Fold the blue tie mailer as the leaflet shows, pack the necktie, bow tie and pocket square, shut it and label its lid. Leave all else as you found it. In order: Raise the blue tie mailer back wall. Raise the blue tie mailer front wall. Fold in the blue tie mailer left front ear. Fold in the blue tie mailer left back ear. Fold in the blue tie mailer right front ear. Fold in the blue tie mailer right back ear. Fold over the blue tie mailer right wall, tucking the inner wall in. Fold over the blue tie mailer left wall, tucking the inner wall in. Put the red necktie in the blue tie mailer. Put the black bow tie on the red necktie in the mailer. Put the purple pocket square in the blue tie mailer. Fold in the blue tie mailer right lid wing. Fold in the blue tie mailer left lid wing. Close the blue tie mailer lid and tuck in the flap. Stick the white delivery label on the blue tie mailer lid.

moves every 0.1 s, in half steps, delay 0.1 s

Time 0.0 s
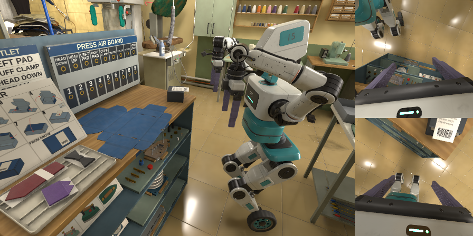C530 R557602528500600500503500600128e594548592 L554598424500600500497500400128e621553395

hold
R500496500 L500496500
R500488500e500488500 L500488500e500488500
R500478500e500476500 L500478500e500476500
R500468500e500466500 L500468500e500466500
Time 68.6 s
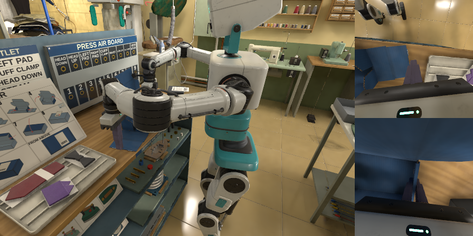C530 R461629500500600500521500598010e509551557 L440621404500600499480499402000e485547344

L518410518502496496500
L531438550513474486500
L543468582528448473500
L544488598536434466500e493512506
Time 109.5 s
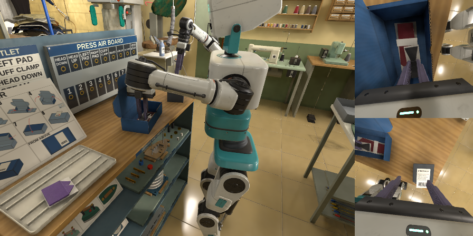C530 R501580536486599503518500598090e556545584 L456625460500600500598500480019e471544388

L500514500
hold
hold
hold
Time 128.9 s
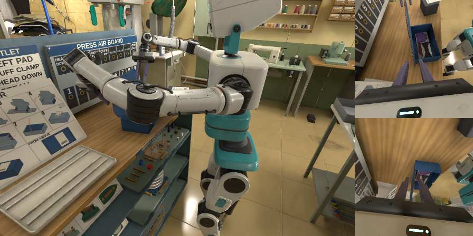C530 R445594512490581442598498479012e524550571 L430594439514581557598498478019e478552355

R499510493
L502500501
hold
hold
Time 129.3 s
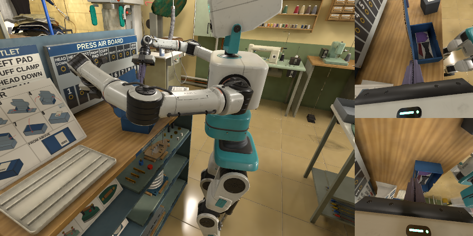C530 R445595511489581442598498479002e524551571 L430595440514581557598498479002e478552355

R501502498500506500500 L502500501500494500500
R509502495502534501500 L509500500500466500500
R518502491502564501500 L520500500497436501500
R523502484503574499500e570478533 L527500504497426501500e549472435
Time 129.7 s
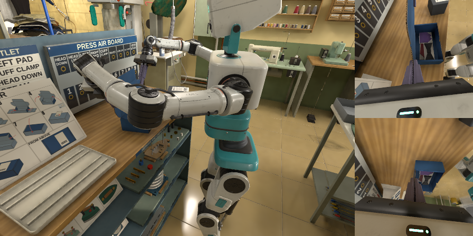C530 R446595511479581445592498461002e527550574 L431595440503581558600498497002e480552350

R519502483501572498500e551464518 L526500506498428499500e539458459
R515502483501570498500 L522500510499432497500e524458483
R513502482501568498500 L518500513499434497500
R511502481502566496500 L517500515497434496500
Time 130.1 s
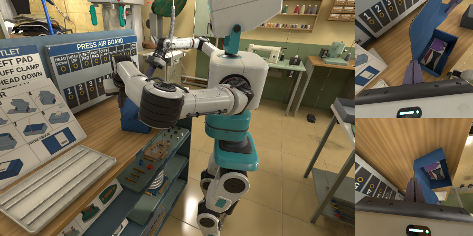C530 R451594507453581466558499418002e540544579 L437595441471581551586499551002e490545340

R508502479502566496500 L516500517497434496500
R507504477501568498500 L514500518496432498500
R503504475501572498500 L512502521496428498500
R499504473502576496500e411440407 L509502524497424496500e461446619
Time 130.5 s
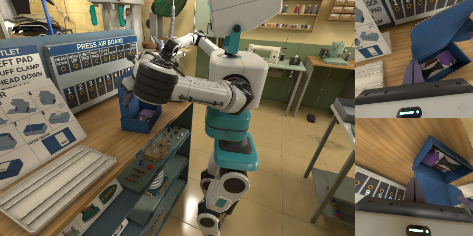C530 R452594502442581495508499400002e532535572 L440594445449581528548500588002e486535349

R499504488499536497500 L503502512499464497500
R502504510499468497500 L495502491501532498500
R503504521499430497500 L492502480501570498500
R500504522498430499500 L487502481501570498500
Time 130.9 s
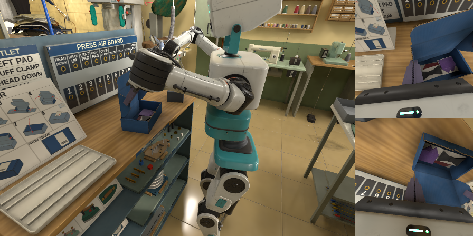C530 R452594502442582498503499400002e525530566 L440594445448582526544500590002e483531357

R497506521499434497500 L485502484501566498500
R492506521499434497500 L482504487499566497500
R492506516500446500520e523526517 L485504490500552500520
R497506507500474500500e508508506 L491502496499526502500
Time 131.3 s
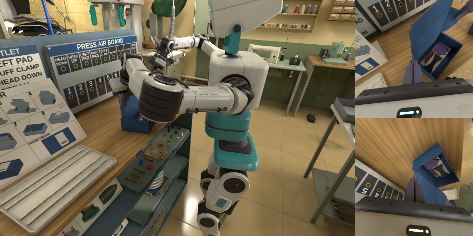C530 R451594507452581467555498416002e539543578 L437594441470582550585498553002e490543340

L498502499
R499504502502500501500
R499498502 L498502499500498500500
L498500499
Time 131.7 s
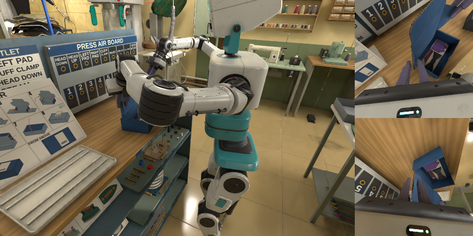C530 R451595507453582466557498418022e540543578 L437595441472582550586499551022e489544340

R506490505500498500500 L502492490500502500500
R520476518500494500500 L510476474500506500500
R529470532497486501504 L514470460502514501504
R530478539492472503500 L510476451508528502500
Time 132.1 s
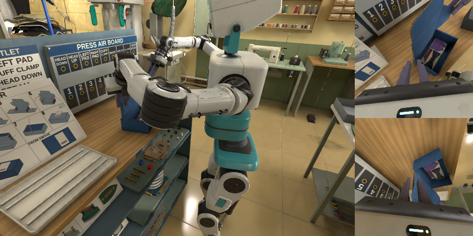C530 R454591510454581464560498420022e542543580 L438591437473581552588499548022e491544338

R512498536488456507510 L494496462515542501510
R482518525484444510500e489554504 L474518485520556500500e487560500
R461532512480436510512e445556490 L460532505523566502500e454566536
R453534500479432512500 L458534522525568503500
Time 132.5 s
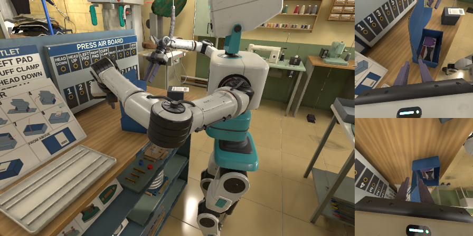C530 R454592517467574441585495447034e547552583 L436592431494574567599496514032e494552333

R460522490482444514500 L467524527522556504500
R477512492489468508500 L483512516512532503500
R491504496 L495504506503510504503
R498500499501498503500 L499500502
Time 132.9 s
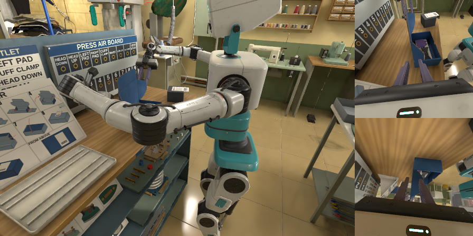C530 R447596515486564425598497479034e531559577 L430596435518564575598497479032e482561347

hold
L498502499500500500500
L498500499
hold
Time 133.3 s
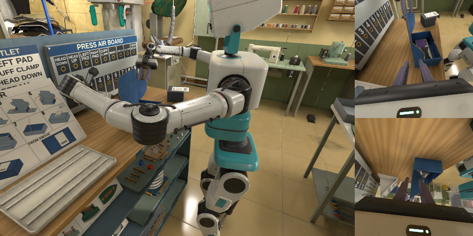C530 R447596515486564425598498479034e530559576 L430596435518564575598498479035e482561347

hold
hold
R499500475499500502500 L511500523501498503500
R498500448 L522500546
R497500437501498503500 L526500557
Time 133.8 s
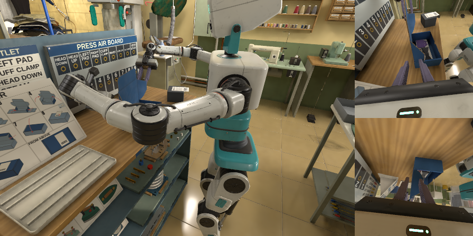C530 R446596511485564425598499479034e530559576 L431596439516564575598499479035e482562347

R495500436 L523500559
R492500437 L519502562
R489500439498502499478 L516500561500500500477
R484500455e476492484 L504500548e492500516
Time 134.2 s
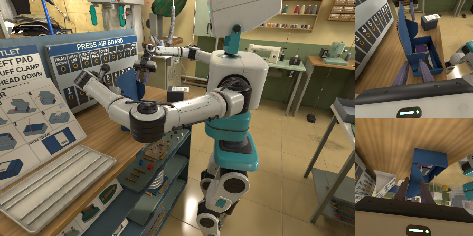C530 R445596499485565425598500480034e526559574 L435596450516564575598499479035e480562350

R479500475500500500500 L490500531e488494521
R485500490 L492500516
L497500507
R498502499
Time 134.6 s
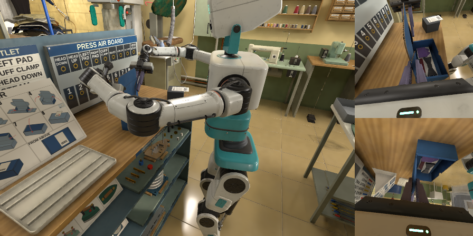C530 R442596492485565425598499480012e522558570 L435596458516565575598499479012e477560355

R498500499 L499500502
hold
R502500501500500500522 L501500498502500501522
R510500502 L509500495
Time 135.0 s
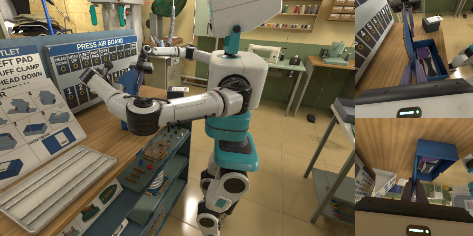C530 R442596492485564425598499480012e522558570 L435596458516564575598500479012e478561355

R518500504 L514500489
R514500513 L509500482
R505500522 L498500477
R503500535 L489500466
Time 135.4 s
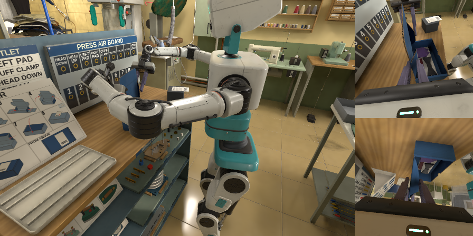C530 R445596494485564425598499480034e524558572 L437596456516564575598500480029e479561352

R507500545 L486500456
R509500551 L488500450
R508500548 L489500453
R503494537498504495500 L488500464
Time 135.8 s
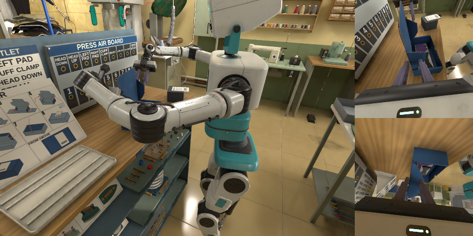C530 R446596504485564425598499480034e529559575 L434596445516564575598500479034e482562347

R500486522493510486500 L489500477
R499480517482526458500 L489498481503498499500
R498480514470540433497 L491498482507496499500
R497482512464548421500 L488500483512496499500
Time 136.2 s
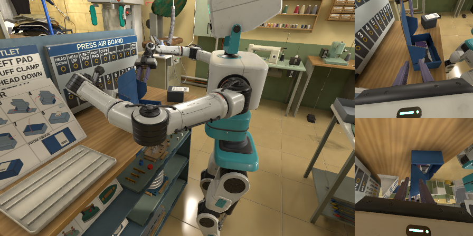C530 R446593510488560421591475467034e528559575 L432596440515562577598500480034e483563345

R498480510463550418500 L488498483514496498504
R498478510465550419500e508498506 L488498483514496498500e504508491
R498478508465548419500e517496510 L487498485514496498515e510512489
R497476505464548421500e521498512 L486498487514494498500
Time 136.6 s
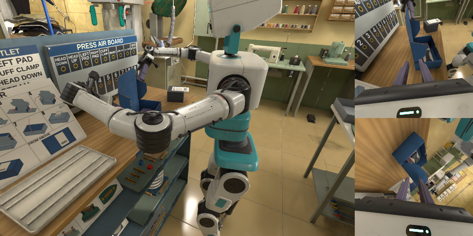C530 R446589512489545412548425455031e528559575 L429595436514555582599500483034e485565343

R497476501465546419500 L485498489514494498510
R497476496466534413500 L482498491514496498500
R496478494464522408500 L483500494512496497500
R494480490462518407500 L487500498
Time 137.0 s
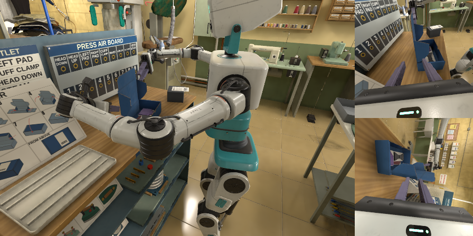C530 R445583512483530406479406474031e531559577 L426595434511545588599501487060e486568342

R496478489462516407500 L496502498503498499500
R499480488464516408500e493500497 Le504504497
R496482485464516408500e503498504 L500500500
R497482483465516410500e512500508
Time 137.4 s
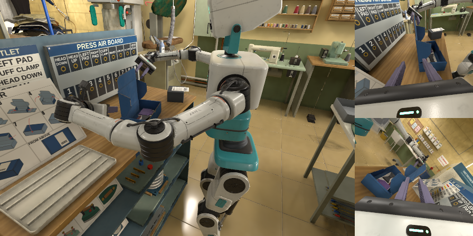C530 R444579510486513402419442504031e528560575 L425595433510542590599500489060e486570342

R498488486468514418500e519500511
R500492491478510448500e514498509
R500496496492504480500
R498498499
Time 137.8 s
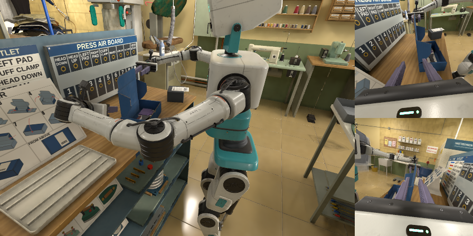C530 R444576507479500402402500521031e531560576 L425595433510542590599500488060e486569342

R500500500500500500500
hold
hold
R493500481493500501496
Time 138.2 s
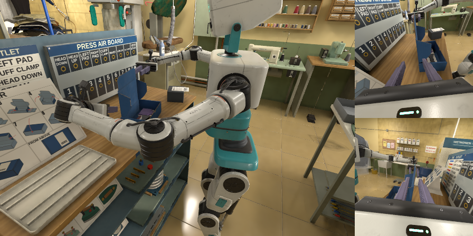C530 R444576507479500402402500521031e531560577 L425595433510542590599500489060e486569342

R487500463486500502493
R486500456485498504500
R488500461488500503500
R491500476490500502476
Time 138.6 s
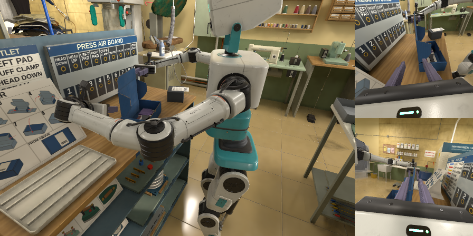C530 R441576499480491402402500520024e526564574 L424595433510542590599500489060e486569342

hold
hold
R504500502502500505500
R521502497507500532500
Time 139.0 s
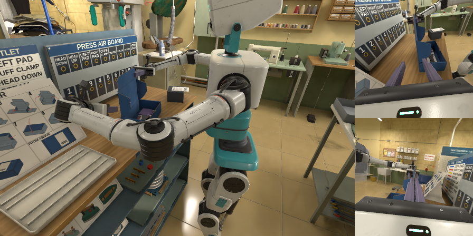C530 R440576497480487403402500520002e526565573 L425595433510542590599500489060e486569342

R541506493513500561500
R549510490517500572500
R549514490516500574500e528504516
R546518491517500577500
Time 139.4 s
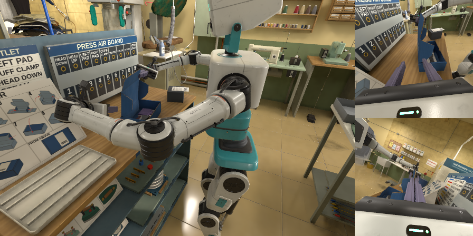C530 R448576496485488402409462519002e530567576 L425595433510542590599500488060e486569342

R545522490517500577500
R542526491517500577500
R541530493517500577500
R537534493517500577500
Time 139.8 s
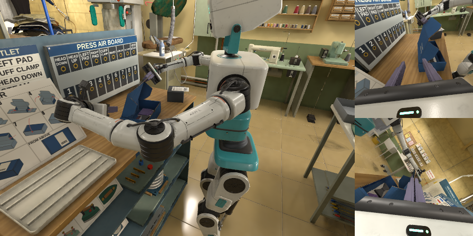C530 R459582493490494401452413510002e538570579 L425595433510542590599500488060e486570342

R534534494517500577500
R529536496517500577500
R525538494517498577500e515506505
R522538495517498577500
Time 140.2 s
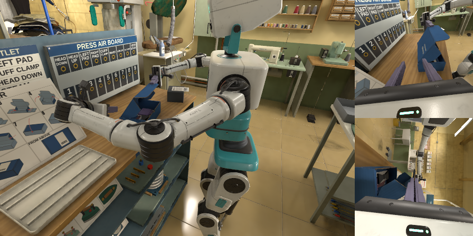C530 R467589492492501400508400498002e543573581 L425595433510542590599500488060e486570342

R521540497517500577500
R520544496515500576500
R517540497513498566500
R504510500502498514500
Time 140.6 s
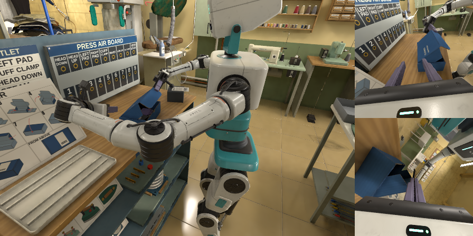C530 R471599491489507401560421488002e548576582 L425595433510542590599500488060e486570342

R492476503491500458500
R488462503486500431500
R483462503483500428500e478482496
R480462504485500429500
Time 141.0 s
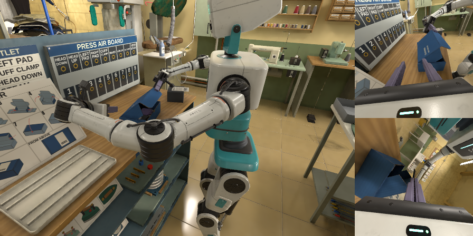C530 R470595491491505401539408492002e546575581 L425595433510542590599500489060e486570342

R478462505485500429500 L500502504499500497508
R476466504483500428500 L502508528499500479500
R473468505485500433518 L505514555498500462516
R483480503490500460500 L507518570497502454500
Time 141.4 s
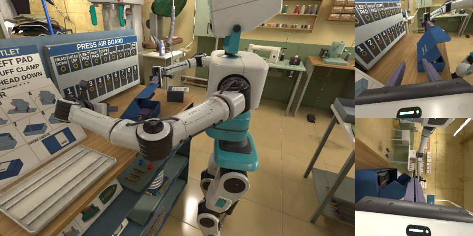C530 R465586492492497400478403505002e540571580 L425596438515541590599489489065e482571348

R500490500497500488500 L508518568496500452507
R537486493 L509516566496500452500
R567476485500500504500 L511518565495500454508
R571472481507500519500 L515518567497500454500
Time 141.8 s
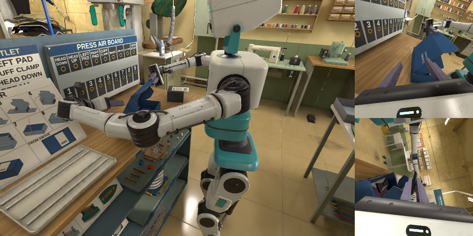C530 R466583492492496400466406507020e542570581 L426600451529536589590457488082e476573361

R558470476514496535500 L516518565498498453500
R532474464520494551500 L517520563496498452500
R509478453525494560500e486482498 L519520562495500454500
R492484447525494563500e468480494 L526520561497500454500
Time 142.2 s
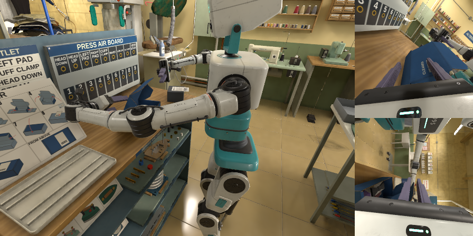C530 R479576485494505400497400495020e550565584 L430604467541523588565424490090e472578383

R482488449523494564500 L528518553498500457500e506522554
R477490451522492561500 L517512530498500472500
R476492458522494557500
R484496473514498535500 L500502500
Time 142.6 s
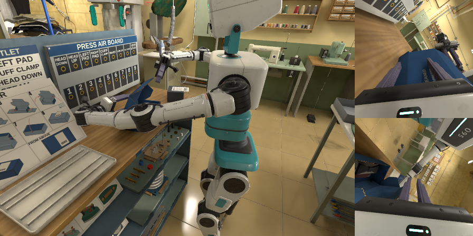C530 R475574474493520402544413479020e541562581 L435608476546514588543410491090e472581391

R494498488505500513500
R498500499
hold
hold
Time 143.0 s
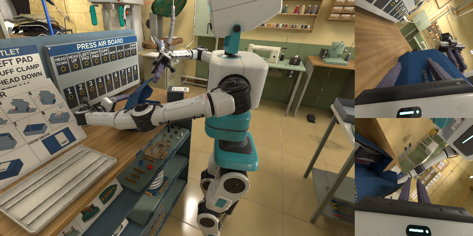C530 R473573471491524403554420475020e540561581 L435608476546514588543410491090e472581391

hold
R476494504498500486500 L503498499499500493500
R456490508496500476500 L507498499497500488500
R466498506497500483500 L507500499498500490500
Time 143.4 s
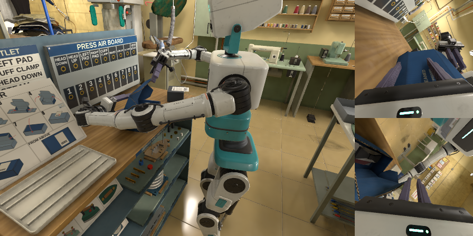C530 R468572472494523403546414477020e535561579 L436607476547512587539408492090e472582390

R488510501499502497500 L507500499501500498500
R514526498503500517500 L510500498502500510500
R531542495507500532500 L510502498503500517500
R537560493509502542500 L508504497505500522500
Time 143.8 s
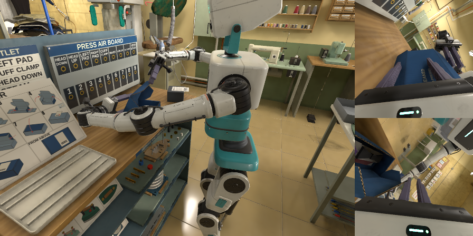C530 R471577471491524403555420475019e538564580 L437607476546514588544411491090e472582385

R537572493511502547500 L510504498505500527500
R531578495510500545500 L512506497506500529500
R521580497510500540500 L512506497506500529500
R506578501508500535500 L511508496507500528500
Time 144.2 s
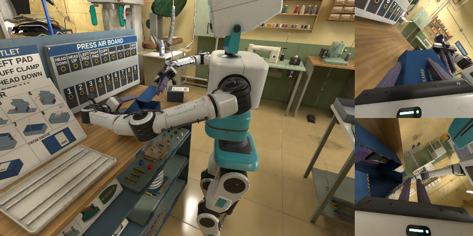C530 R478592470483525405575441471019e545568582 L440608475543519588560421488090e473582378

R494570504508500530500 L510508498507500528500
R481550507506502520500 L508508497505502522500
R471526506505502513500 L507508499501502516500
R465510508503502512500 L507510499501500512500
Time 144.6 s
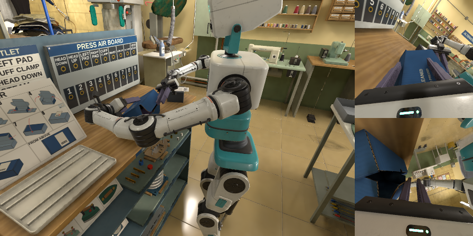C530 R477605470479526406585457469019e548575582 L441608475539522589573434485090e475582371

R467502509503502517500 L507512499500502509500
R472500507507502528500 L505510498500502509500
R477498507510502540500 L504510500500502509500
R481500507510502545500e511508501 L505512498498502508500
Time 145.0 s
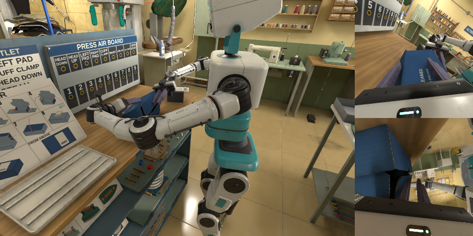C530 R472606471475525407591473468019e546577581 L442609475537524590577439484090e475583369

R484506506509502542500e513510502 L505512498498502508500
R489510504505502531500e511512501 L507512499499500511500
R494512504503502521500e511512501 L507514499500500513500
R497514501e509512500 L507514499501502516500
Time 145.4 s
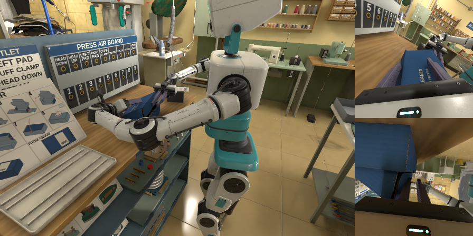C530 R471608471469523408595499468019e548580581 L442609475535525590581444484090e476583367

R499512502501504507500 L507514499501502516500
R497506501 L505512498501502512500
hold
R495498502499500502500 L503510499
